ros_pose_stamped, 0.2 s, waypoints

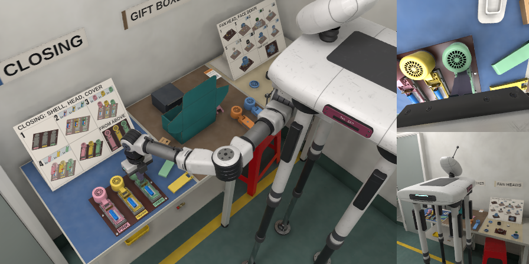R 557 473 45, -4 1 -100, -13 -99 0, 0. Base. Camera -152 931 1283, 43 -49 -76, -74 -67 1
pose: {position: {x: 0.5569, y: 0.4733, z: 0.0454}, orientation: {x: -0.998, y: 0.065, z: 0.020, w: 0.003}}
gripper: {position: 0.0000}
base: {forward: 0.0000, left: 0.0000, turn_left: 0.000}

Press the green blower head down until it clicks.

pose: {position: {x: 0.5576, y: 0.4748, z: 0.0446}, orientation: {x: -0.998, y: 0.066, z: 0.013, w: 0.001}}
base: {forward: 0.0001, left: -0.0002, turn_left: 0.000}
